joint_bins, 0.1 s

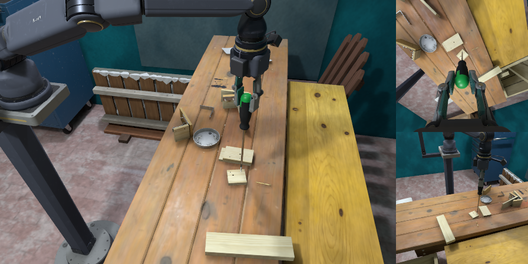R joints 12 65 52 45 -46 84 -40, 692 51 261, 0 0 -100, 88 -47 0, 30. Camera 732 -516 668, -21 72 -66, 97 24 -5

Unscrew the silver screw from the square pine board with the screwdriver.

130 132 139 126 118 133 88 0
